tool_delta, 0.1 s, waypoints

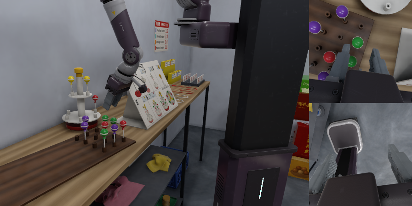R 502 78 1237, 0 100 0, 98 0 22, 94. L -166 260 855, -42 88 21, 44 -1 90, 38. Base. Camera 401, 1 28 96, 100 -3 0

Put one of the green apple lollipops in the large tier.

R500500500 L492498524500500501500 B500500500
